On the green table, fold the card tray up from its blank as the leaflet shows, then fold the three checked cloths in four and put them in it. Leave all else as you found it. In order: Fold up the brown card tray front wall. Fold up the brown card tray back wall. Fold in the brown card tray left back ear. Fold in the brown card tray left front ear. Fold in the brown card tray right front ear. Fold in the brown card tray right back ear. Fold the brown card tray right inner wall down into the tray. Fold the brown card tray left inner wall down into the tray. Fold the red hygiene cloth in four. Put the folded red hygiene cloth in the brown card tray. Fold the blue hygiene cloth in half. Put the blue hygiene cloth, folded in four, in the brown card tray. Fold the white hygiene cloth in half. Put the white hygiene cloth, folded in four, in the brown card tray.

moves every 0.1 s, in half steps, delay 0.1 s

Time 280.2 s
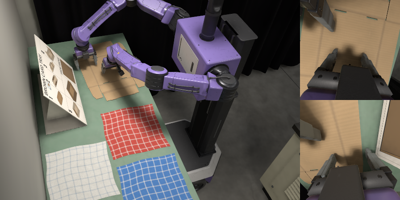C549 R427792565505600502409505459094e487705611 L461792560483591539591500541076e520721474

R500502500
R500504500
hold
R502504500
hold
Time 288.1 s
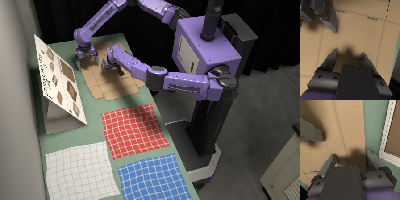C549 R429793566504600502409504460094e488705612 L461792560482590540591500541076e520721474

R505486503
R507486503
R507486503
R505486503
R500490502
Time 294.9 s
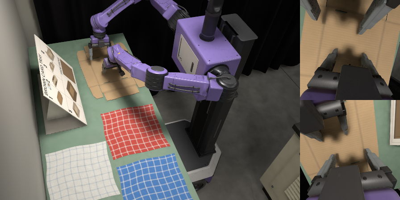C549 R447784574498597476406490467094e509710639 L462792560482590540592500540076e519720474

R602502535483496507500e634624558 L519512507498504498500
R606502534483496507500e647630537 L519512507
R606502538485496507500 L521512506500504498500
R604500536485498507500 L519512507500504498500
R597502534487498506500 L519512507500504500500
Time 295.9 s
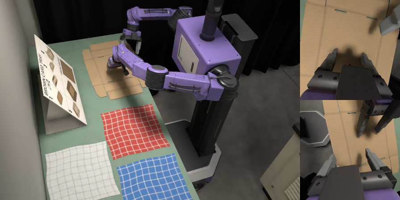C549 R487783587488588453410470469094e568751645 L469792562484590540593500536076e519718472

R537524514492498512500e580484472 L515512505500504500500
R526528510494500513500e566484474
R513520506
L507512503
hold
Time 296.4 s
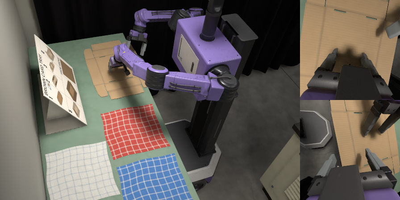C549 R494787590482584449413462470094e584749640 L470792563485590540594500535076e519717472

hold
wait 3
R502500502
hold
hold
hold
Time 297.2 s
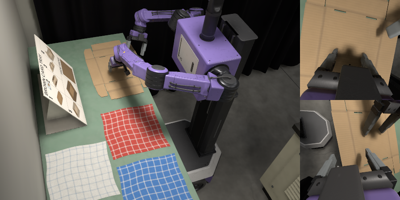C549 R494787590482584449412462470094e585748640 L470792563485590540594500535076e519717472

hold
R490512500500496500500e484484515 L503514504
R480524500500494500500e470474528 L502516502
R475538498e463468531 L500518502
R477542498e466470526 L500520502
R481534495e471474521 L498522502
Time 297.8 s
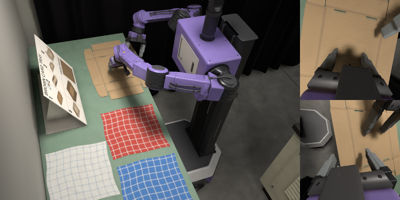C549 R492790590483584448413463467094e581745644 L470792563485590541594500535076e519717472

R481524497e473480517 L498524500
R481512495e476484514
R483506497e478484512
R487498498
R487492498
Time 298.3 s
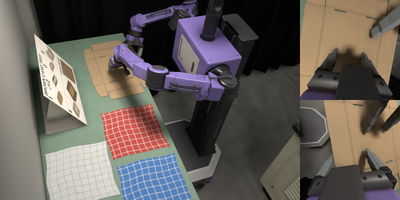C549 R489795588483584449413463467094e575740647 L470792563485590541594500535076e519717472

R487488498
R489488498
hold
hold
hold
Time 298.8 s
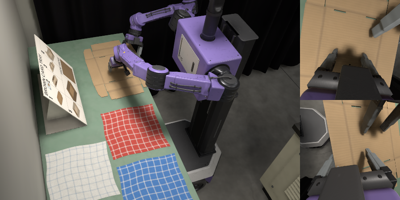C549 R488793589483584449413463467094e574739648 L470792563485590541594500535076e519718472

R491494497
R489490498
R489486498
R489486496
R489484496
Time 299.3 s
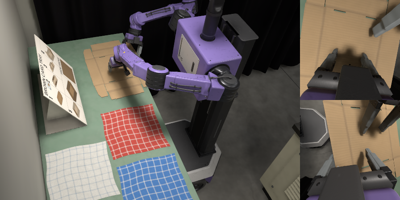C549 R488792588483584449413463467094e574738648 L470792563485590541594500535076e519718472

R487484496
hold
hold
hold
hold
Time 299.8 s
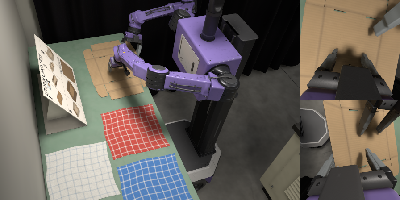C549 R487789588484584449413463467094e573738649 L470792563484590541594500535076e519718472

R489492496
R485484495
R481480493
R479480494
R476484492499502496500
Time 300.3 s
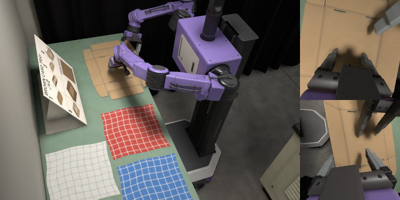C549 R486787588484584449413463467094e571737649 L470792563484590541594500535076e519718472

R472488493501500494500
R470490491502500489500
R468492489504500487500
R465496488505502483500
R505506503499500504500 L496504501500500500500
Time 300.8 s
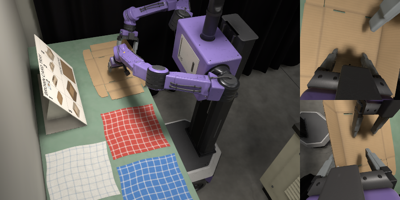C549 R482784586491587451411471466094e562734652 L470792562484590541593500536076e519717472

hold
hold
R502498500
hold
hold
